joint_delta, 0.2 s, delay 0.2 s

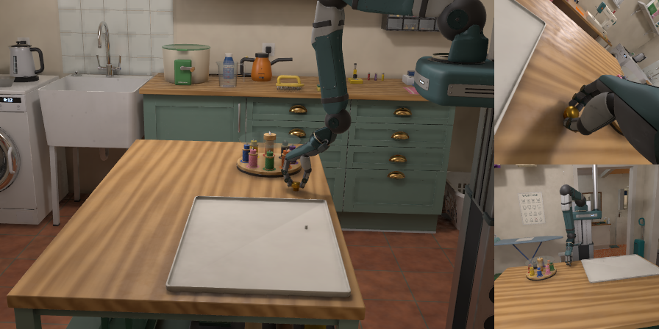R joints 21 74 117 -49 0, 452 -136 887, 0 0 -100, 93 -36 0, 23, tips 15 28 124, 24 65 125, 7 66 125. Torso joints 911. Base. Camera 399 1516 1469, 12 -94 -31, -99 -13 2

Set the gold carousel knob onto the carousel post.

R524379560561497485t501511497i499494498m500494498 B500500500
